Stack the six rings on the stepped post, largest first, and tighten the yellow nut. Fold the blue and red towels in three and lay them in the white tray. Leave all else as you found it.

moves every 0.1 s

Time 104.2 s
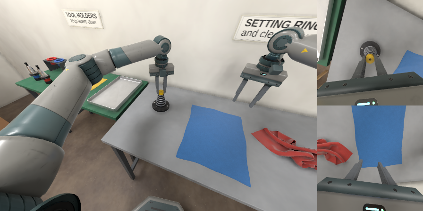C543 R598592352500600500420500560059e644539281 L500606392500600500599500516031e426549351

L499498498500572500500e502498500
L499498498500571500500
L499498498500571500500
L499498498500559500500
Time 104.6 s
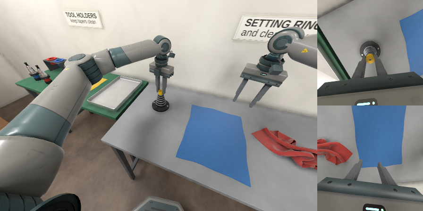C543 R598592351500600500420500560059e644539281 L500605391500600500575500434031e426549351

L499498498500539500500
hold
hold
hold
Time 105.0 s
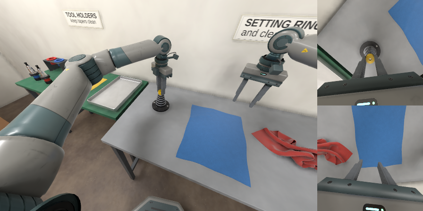C543 R598592351500600500420500560059e644539281 L500605391500600500557500418031e426549351

hold
L499498499500500500516
hold
hold
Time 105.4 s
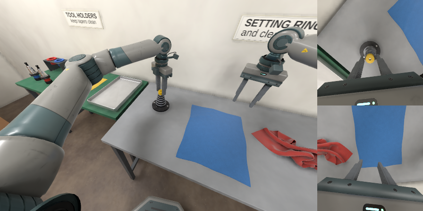C543 R598592352500600500420500560059e644539281 L500605392500600500557500418047e426549351

hold
L498500499500496500500
L499500499500478500500
L499499499501457500500e502499500
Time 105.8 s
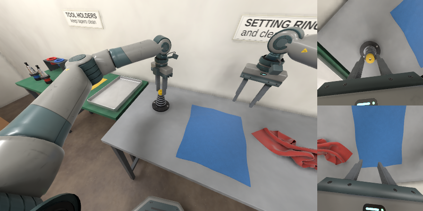C543 R598592352500600500420500560059e644539281 L500605392500600500566500425047e426549351

L499499499501440500500
L499499499500433500500
L499499499500430500500
L499499499500429500500e502500500
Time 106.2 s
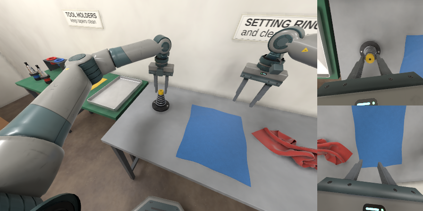C543 R598591352500600500420500560059e644539281 L500605392500600500599500488047e426549351

L499499499500429500500
L499499499500429500500
L499499499500429500500e503498500
L499499499500429500500
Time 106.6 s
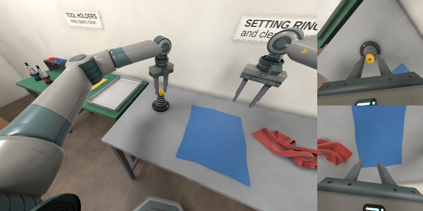C543 R598592352500600500420500560059e644539281 L500606392500600500584500554047e426549351

L499499499501429500500
L499498499501429500500
L499499499501429500500e502499500
L499499499500429500500
